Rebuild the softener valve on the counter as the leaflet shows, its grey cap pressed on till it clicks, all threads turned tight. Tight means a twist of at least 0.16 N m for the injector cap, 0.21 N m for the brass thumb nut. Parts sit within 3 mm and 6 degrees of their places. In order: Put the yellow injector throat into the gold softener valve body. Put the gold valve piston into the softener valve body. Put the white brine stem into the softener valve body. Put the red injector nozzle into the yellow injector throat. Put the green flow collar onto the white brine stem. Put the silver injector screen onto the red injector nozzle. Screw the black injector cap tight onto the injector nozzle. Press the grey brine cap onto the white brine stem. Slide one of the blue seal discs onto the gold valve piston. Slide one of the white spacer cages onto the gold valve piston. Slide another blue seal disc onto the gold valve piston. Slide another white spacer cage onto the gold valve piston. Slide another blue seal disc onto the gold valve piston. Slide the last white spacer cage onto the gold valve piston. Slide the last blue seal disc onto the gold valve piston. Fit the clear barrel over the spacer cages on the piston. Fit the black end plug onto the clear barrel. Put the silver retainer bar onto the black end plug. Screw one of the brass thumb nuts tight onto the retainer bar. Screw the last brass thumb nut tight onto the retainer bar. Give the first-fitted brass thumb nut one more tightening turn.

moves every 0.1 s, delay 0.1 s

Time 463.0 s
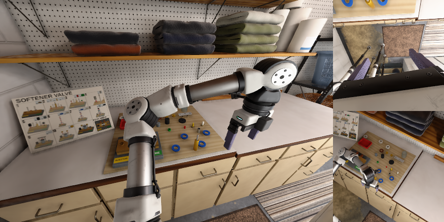C531 R566575319499600500593501538110e481550326

hold
B502499494
B505496479
B510493462
B513491450
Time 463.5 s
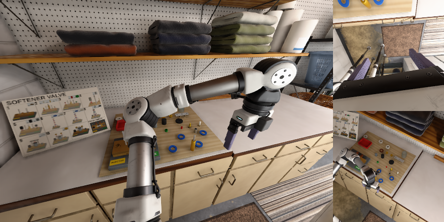C531 R566575319499600500593500538110e482550326

B513491448
B511492456
B507495472
hold
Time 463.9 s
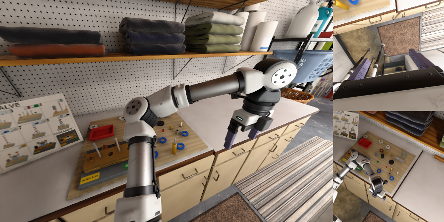C531 R566575319499600500593501538110e480550325

hold
hold
hold
hold
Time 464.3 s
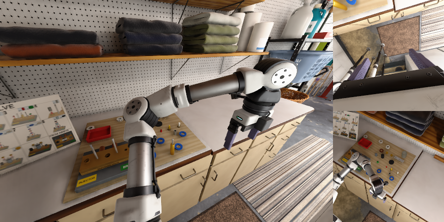C531 R566575319499600500593501538110e482550326

R495502506500498500460
R489505513500496500460
R480511525500492500460
R472516536500489500500e469504494
